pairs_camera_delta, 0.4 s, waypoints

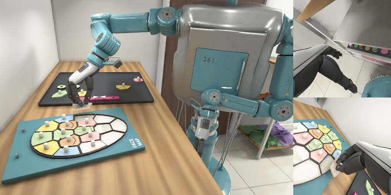R -226 14 681, -6 91 41, -85 18 -50, 3, tips 15 37 125, 24 55 126, 6 57 125. L 220 213 829, -1 84 54, 31 -51 80, 96, tips 15 12 123, 21 -106 124, 4 -106 125. Base. Camera 1181, 6 -91 -42

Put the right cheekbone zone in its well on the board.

R: position x=+11 y=+26 z=-12 rotation rx=-0.1 ry=+1.2 rz=+0.5 grip=-3 thumb thumb_x=+1 thumb_y=+8 thumb_z=-3 index index_x=-1 index_y=-4 index_z=-1 middle middle_x=+0 middle_y=-3 middle_z=-1 | base forward=+0 left=+0 turn_left=+0.0
